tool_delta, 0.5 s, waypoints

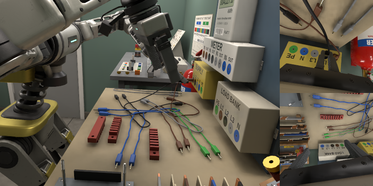R 60 103 473, 41 91 9, -22 0 98, 110. L 212 249 940, 78 63 -3, 4 0 100, 12. Base. Camera 334, 1 32 95, 100 -4 0

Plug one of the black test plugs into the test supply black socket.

L494500506500502500488
